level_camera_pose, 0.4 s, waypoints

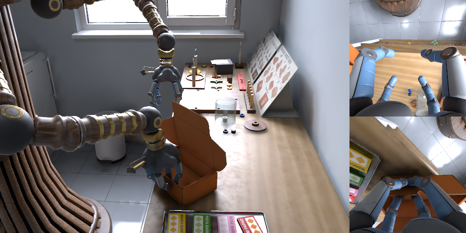R -46 750 946, 17 98 12, 16 -15 98, 4, tips 0 -11 178, 11 -1 178, -1 12 178, -12 1 178. L -58 659 1431, -3 98 -19, -62 13 78, 101, tips 0 60 179, 60 0 179, 0 -61 179, -60 0 179. Base. Camera 799, -1 45 89, 100 3 0
R488688486517598512516485598004t500500500i500500500m500500500r500500500 L486665608497598481438513578101t500500500i500500500m500500500r500500500 B500500500

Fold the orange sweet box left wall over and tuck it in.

R486687499519598508535486593000t500513493i481501488m503482489r519497488
